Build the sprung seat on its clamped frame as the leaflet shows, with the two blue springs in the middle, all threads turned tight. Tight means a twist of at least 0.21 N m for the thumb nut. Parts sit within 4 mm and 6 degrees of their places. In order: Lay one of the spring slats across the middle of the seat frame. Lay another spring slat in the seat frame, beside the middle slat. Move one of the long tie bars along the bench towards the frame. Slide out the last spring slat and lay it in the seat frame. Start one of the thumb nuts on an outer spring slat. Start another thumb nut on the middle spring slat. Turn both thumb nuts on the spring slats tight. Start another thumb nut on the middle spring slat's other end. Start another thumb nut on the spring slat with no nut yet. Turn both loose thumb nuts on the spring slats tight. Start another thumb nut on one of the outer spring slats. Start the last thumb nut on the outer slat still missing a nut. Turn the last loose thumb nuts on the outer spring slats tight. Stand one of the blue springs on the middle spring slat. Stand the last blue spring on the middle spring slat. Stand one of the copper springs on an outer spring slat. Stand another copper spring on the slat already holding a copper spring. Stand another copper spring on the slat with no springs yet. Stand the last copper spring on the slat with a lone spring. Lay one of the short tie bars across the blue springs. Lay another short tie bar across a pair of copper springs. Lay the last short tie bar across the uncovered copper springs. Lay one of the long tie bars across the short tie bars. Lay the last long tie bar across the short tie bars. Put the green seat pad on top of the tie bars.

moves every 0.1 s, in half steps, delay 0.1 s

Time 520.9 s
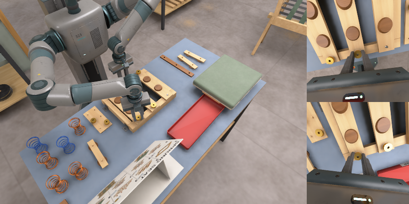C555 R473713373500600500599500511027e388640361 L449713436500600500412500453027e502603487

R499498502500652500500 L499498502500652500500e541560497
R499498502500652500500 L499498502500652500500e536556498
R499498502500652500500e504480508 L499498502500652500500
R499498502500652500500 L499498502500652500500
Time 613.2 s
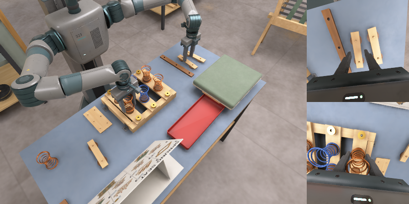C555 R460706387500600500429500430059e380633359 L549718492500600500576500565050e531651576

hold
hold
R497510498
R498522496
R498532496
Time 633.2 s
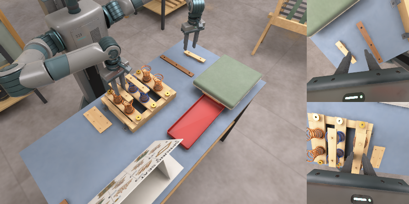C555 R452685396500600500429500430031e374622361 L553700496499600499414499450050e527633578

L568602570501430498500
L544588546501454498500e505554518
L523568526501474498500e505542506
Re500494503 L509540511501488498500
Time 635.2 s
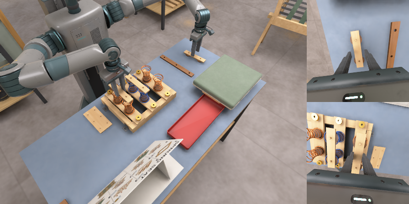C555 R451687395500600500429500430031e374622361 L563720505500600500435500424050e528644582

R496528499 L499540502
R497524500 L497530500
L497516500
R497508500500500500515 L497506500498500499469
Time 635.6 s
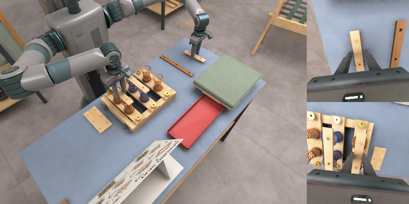C555 R451691395500600500429500430031e374624360 L563726505500600500435500424050e528646582

hold
hold
hold
hold
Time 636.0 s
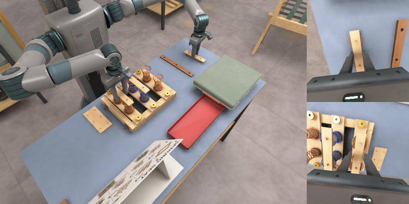C555 R451692395500600500429500430046e374624360 L563726505500600500435500424031e528647583

hold
R497496500 L498496499
R498484499 L498484499
R497468498 L498468499
R493446485500500497500 L496434499
R487428469498500496500 L493404500
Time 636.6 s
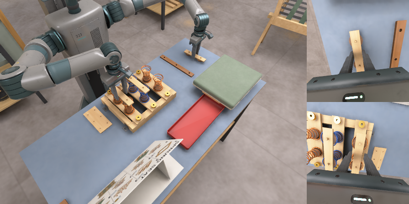C555 R451689394500600500429500430046e373623360 L563723505500600499435500424031e528646583

R478426431495500494500 L485380490e497460490
R468436392491500491500 L472372478e500448476
R458462358488500489500 L450374453
R455486338486500488503 L426382431503502500500
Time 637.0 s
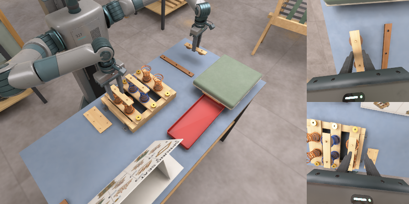C555 R448678380504600496429500429046e364621359 L560704502500600499435500424031e527639581

R451506331486500488500 L407396413502504501500
R452518329485500487500e413540478 L395410402e506434421
R451524331485500487500e418542481 L388424394502504501500e505432413
R451526331485500487500e423542485 L383432391500504500500e502430403
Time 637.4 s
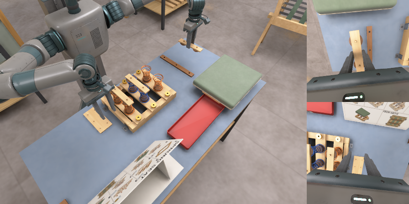C555 R441680353511599490429500429049e349627355 L545689488501600500434500425031e528629571

R451526331485500487500e432544486 L383438388e499432397
R452526329485500487500e439544489 L381442387499504502500e496434392
R453526330485500487500e448542490 L381444387499504502500e489434387
R453526330485500487500e456540493 L380446389499504502500e484436381
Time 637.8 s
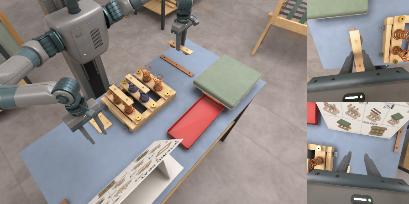C555 R433684326518597483429500429049e339633353 L527680469501600500433501426031e527618554

R452526332485500487500e465538495 L381446387499504502500e476436378
R453524330483500486500 L381448387499504502500e469440373
R453526330483500486500 L380452386499504502500e462444370
R453526330483500486500 L380462389499504502500e457452370
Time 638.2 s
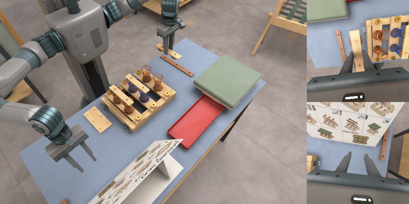C555 R426689299525594476430500429049e333639352 L509671451501600501431501428031e523607535

R455534334485500487500 L391488398e460468379
R458542338485500487500 L406518412499504502500e470486393
R461562348485500487500 L433558438
R465582363486500488500 L459584461
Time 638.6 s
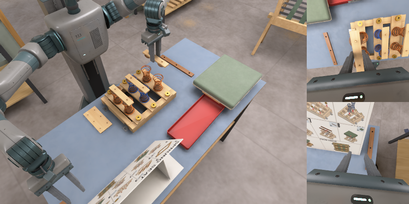C555 R419696273531590470430501429049e335645351 L493672436500600501430501429031e517603517

R473602393487502491500 L480586483
R481610426490502493500 L492568497
R491596457 L499540502
R495572479495500497500
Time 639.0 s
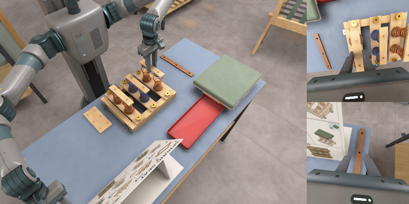C555 R415713258535587466430500429049e339655349 L490684433500600500429500429031e519608513

R500540493
R500518500
hold
hold
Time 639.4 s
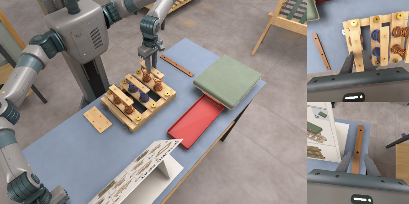C555 R415718257536587465430500429049e340658349 L490685433500600500429500429031e519609513

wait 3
R501494506 L499498504
R503494507 L501498506
R503494507 L503498507
hold
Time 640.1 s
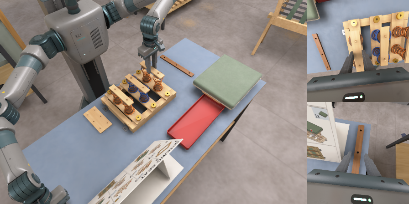C555 R415718257536587465430500429049e339658349 L490685433500600500429500429031e520609513

hold
hold
L498500503
R504504501 L498508503
R508514496 L497516505
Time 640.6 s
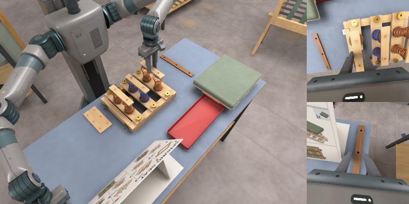C555 R415718257536587465430500429049e340658349 L490685434500600500429500429031e520609513

R511528491 L499524504e502508494
R515536486499502502500 L499528504
R514534488 L499526504
R511526491 L499522504
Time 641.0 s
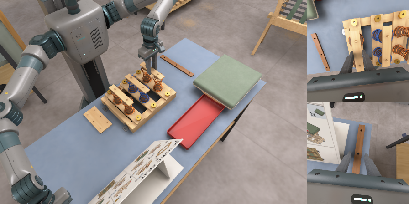C555 R417723255535587465429500429049e345661349 L490689434500600500429500429031e520610513

L500516503
R502506501500500500468 L500508503498500499515
hold
hold
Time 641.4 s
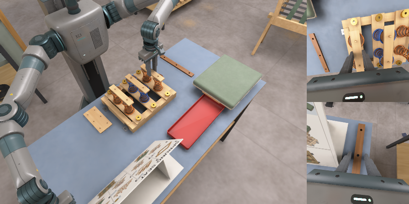C555 R418725254535587465429500429032e347662349 L490692434500600500429500429046e521611513

L500500503500500500500
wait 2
R500494503 L498496503
R500482503 L499486504
R499462504 L501472506
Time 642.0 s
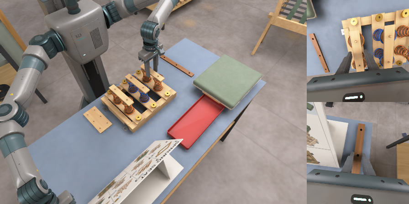C555 R418726254535587465429500429029e348662349 L490692434500600500429500429046e520611513

R498422506 L508452513
R496386509500498500500 L517440524
R491352513500496500500 L538446551
R486334520500494500500 L558462578e519500584
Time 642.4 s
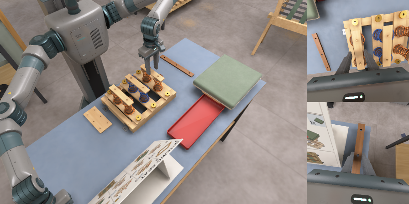C555 R418714254535587465430500429029e346655349 L492685436500600500429500429046e520608517

R476326530500492500500 L578494604e532520611
R468324541500490500500 L591522618500498500503e536536623
R454332555500484500500 L593544624e538554627
R439344569500480500500 L593560624e533564626
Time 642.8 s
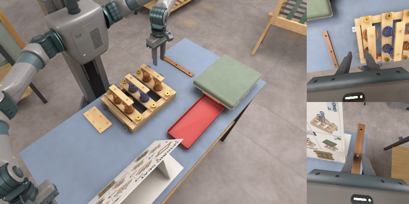C555 R414687258537587466433500426029e341643351 L504684451500600499430500429049e526613537

R425364589500472500500 L592570623e527572624
R416384605500468500500 L590580619e521574620
R415414621500466500500 L586590614
R427438632503464500500e380500531 L578600604
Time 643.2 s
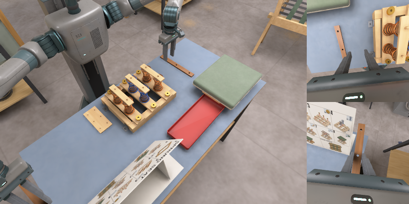C555 R403666272541586471444499417029e322637354 L519696470500600499430499429049e529624557

R455462647503462500500e397508528 L565608588
R486474662503458500500 L550608567501498498500
R516484675502456501500 L533590543
R534486681502454501500 L517566524
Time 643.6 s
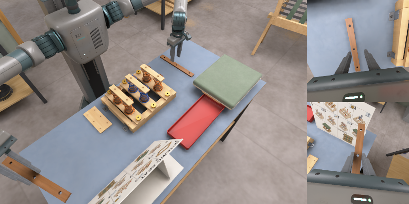C555 R396659294546586480462499408029e306639359 L529712483500600500430500428049e530636569

R557488677503454500500 L506538512
R572490668504454501500e508490499
R592492661504454501500
R606494655503456500500
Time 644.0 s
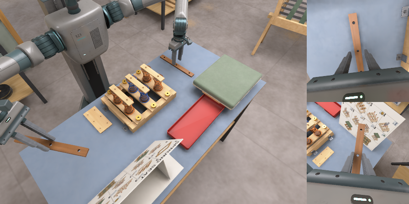C555 R405657321549587492485499401029e305638360 L530719485500600500430500428049e531638569

R617496651503456500500
R620498648503456500500
R623498645503456500500e595470479
R624502644501456498500e603468482
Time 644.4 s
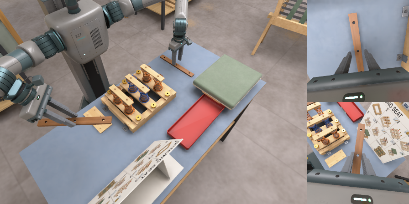C555 R423657344549587504509499400029e316635356 L530719485500600500431500428049e531638569

R623504641501456498500e612472483
R623506641501456498500e622476486
R623512638501456498500e632478490
R623516638501456498500e636482495
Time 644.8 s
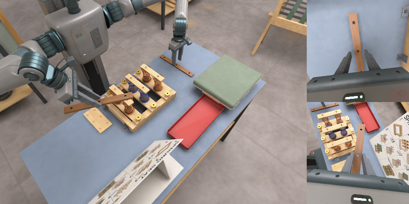C555 R442657366547587516532500405029e334630354 L530719485500600500431500428049e531638569

R621524634501458498500e639490500
R619532633501458498500e643498505
R617544629501460498500
R612558623501460498500
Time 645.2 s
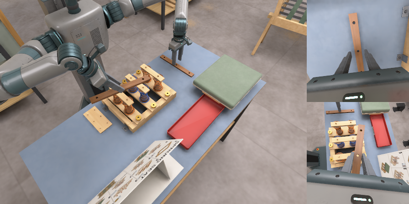C555 R462662387542587527554500416029e357628355 L530719485500600500431500428049e531638570

R594574606501466498500
R573584583501474498500
R547578555501484498500
R526562533501490498500
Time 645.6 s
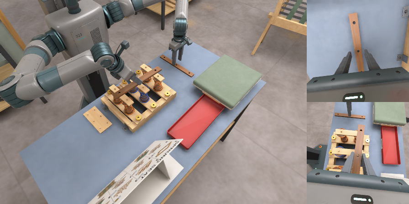C555 R477673404536587534568500427029e374634357 L531719485500600500431500428049e531638570

R510538517
hold
hold
hold
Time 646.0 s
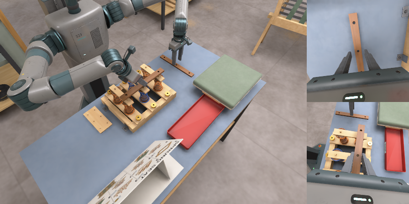C555 R480680407535587536570500429029e376637357 L531719485500600500430500428049e531638570

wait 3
R496498499 L497498498
R493498495
L495498497
hold
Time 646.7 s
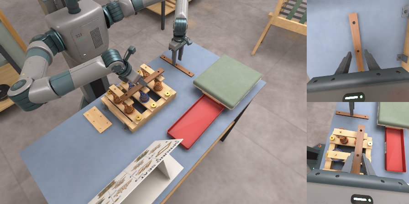C555 R480680406535587535570500429029e376637356 L531719485500600500431500428049e531638569

hold
hold
R497500500
R496506499500500497500
R497514498e497506498
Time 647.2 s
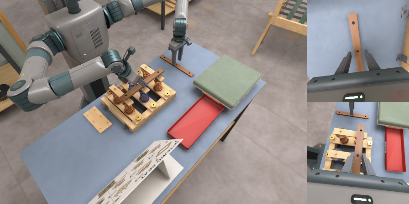C555 R479680406535587535570500429029e376637356 L530719485500600500431500428049e531638569

R495520497
R497522498501500498500
R496524499
R497522500
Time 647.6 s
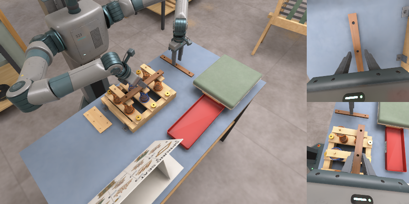C555 R479684406536586536570500429029e374639356 L530719485500600500431500428049e531638569

R497514500
hold
hold
hold
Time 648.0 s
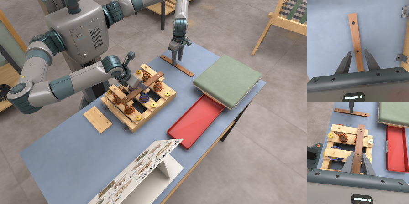C555 R479686406536586536570500429029e374640355 L530719485500600500431500428049e531638569

hold
hold
R497500500
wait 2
R497502500500500500515 L497506500
L497516500
L499530502
R497496500 L500536500
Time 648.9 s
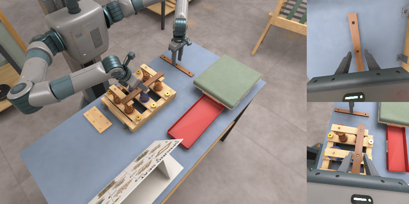C555 R479686406536586536570500429044e374640355 L530721485500600500430500428049e531639569

R497484500 L498536499
R496468499 L497528500
R492440494497500500500 L497516500
R485418482496500502500 L497508500500500500468
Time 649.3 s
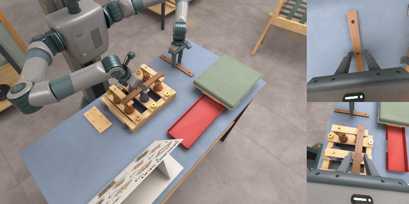C555 R479684405536586536570500429044e374638356 L530726485500600500430500428049e532641568

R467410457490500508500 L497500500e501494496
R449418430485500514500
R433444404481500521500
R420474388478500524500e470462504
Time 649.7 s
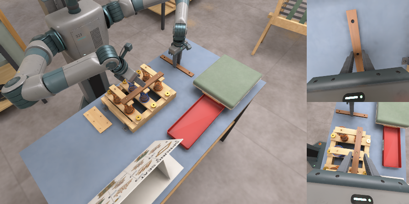C555 R474671398532589531570499429044e371630357 L530727485500600500431500428029e532640568

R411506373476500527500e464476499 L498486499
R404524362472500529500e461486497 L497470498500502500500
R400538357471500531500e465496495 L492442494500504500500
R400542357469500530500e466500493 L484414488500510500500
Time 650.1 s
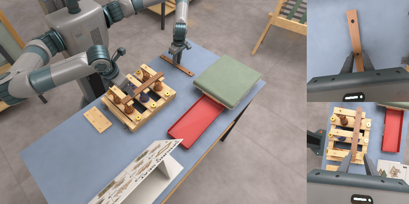C555 R461671378519596519571500429044e365627357 L530725485500600500430500428029e531639568

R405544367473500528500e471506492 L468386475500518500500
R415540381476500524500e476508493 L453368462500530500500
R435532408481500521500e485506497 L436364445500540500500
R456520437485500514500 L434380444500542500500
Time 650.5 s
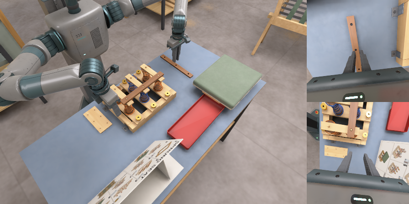C555 R447678358505600505571500429044e360628355 L526708481500600499423500436017e530630565

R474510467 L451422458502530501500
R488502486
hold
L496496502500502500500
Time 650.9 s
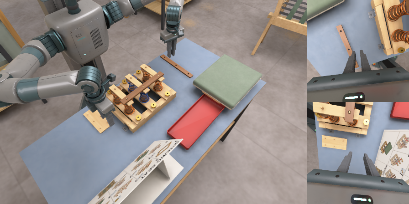C555 R443680352501600501571500429044e359628355 L519695474500600500414500449017e529625559

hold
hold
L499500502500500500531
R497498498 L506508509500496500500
